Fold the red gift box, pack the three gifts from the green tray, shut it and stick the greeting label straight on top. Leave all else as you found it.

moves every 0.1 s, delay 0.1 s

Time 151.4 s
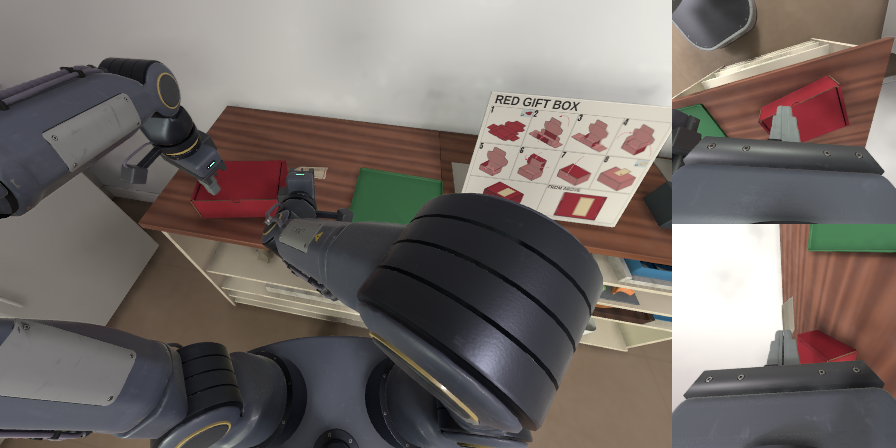C555 R481607364504534594499594466000e514533266 L433602347500599514414493551000e425529263 E500555

B503545505
B502540505
B502537504
B502533503
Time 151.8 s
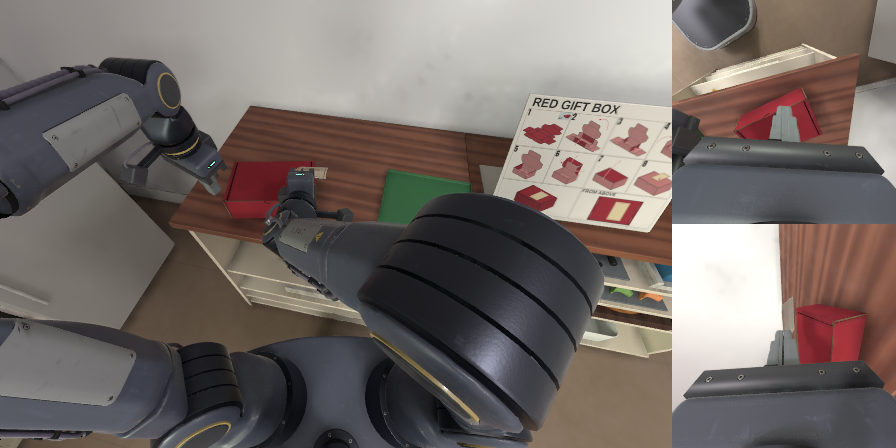C555 R481608364504534594499594466000e514533265 L433602347500599514414493551000e425529263 E500555

B502529503
B501524503
B501519502
B501515501
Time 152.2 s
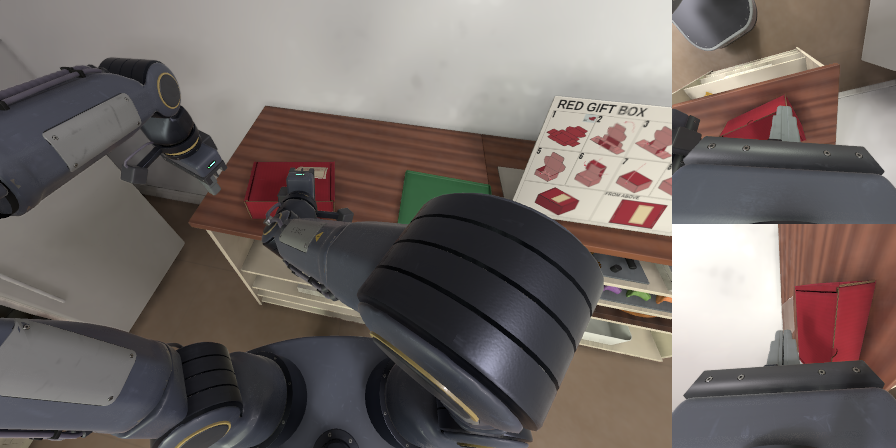C555 R481607364504534594499594466000e514533266 L433602347500599514414493551000e425529263 E500555

B501510501
B500506501
hold
hold
